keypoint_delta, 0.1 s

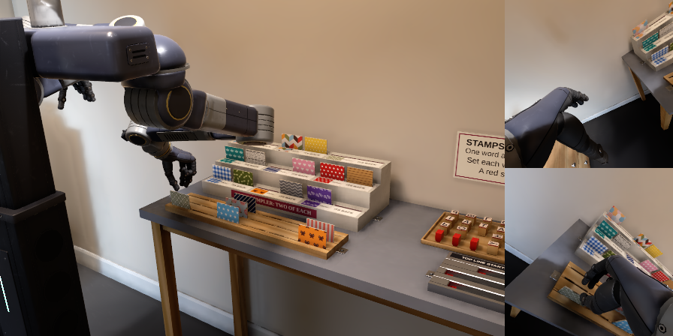R -234 503 1310, 4 100 6, 60 -7 80, 14, tips 15 32 124, 24 61 125, 7 61 125, -10 40 66, -21 39 60. L -538 270 1431, 0 100 0, -48 0 -88, 96, tips 15 12 123, 21 -106 124, 4 -106 125, -13 -107 122, -28 -104 102. Base. Camera 589, -2 33 94, 100 5 0

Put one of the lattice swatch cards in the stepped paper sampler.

R499502499496501495501501502t500500500i500501500m500500500r500500500l500500500 L500500500500500500500500500 B500500500
